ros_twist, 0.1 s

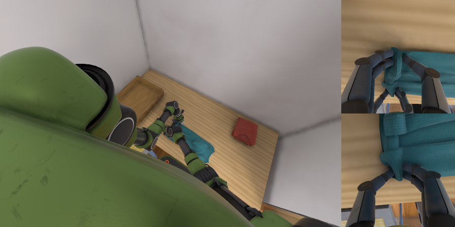R 318 214 19, 4 0 -100, -6 -100 0, 16, tips 0 -16 146, 12 17 146, -12 17 146. L 450 199 18, -4 0 -100, -5 -100 0, 18, tips 0 17 145, 12 -18 146, -12 -17 146. Base. Camera 84 36 991, 38 25 -89, 55 -84 0

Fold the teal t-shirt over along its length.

right_twist: {linear: {x: -0.002, y: -0.013, z: 0.000}, angular: {x: 0.00, y: 0.00, z: 0.00}}
right_gripper: {position: 0.008}
right_thumb: {thumb_x: 0.000, thumb_y: 0.012, thumb_z: 0.001}
right_index: {index_x: 0.000, index_y: -0.012, index_z: 0.000}
right_middle: {middle_x: 0.000, middle_y: -0.011, middle_z: 0.002}
left_twist: {linear: {x: 0.003, y: -0.022, z: 0.002}, angular: {x: 0.00, y: 0.00, z: 0.00}}
left_gripper: {position: 0.011}
left_thumb: {thumb_x: 0.000, thumb_y: -0.011, thumb_z: 0.000}
left_index: {index_x: 0.000, index_y: 0.018, index_z: 0.001}
left_middle: {middle_x: 0.000, middle_y: 0.019, middle_z: 0.000}
cmd_vel: {linear: {x: 0.000, y: 0.000}, angular: {z: 0.00}}
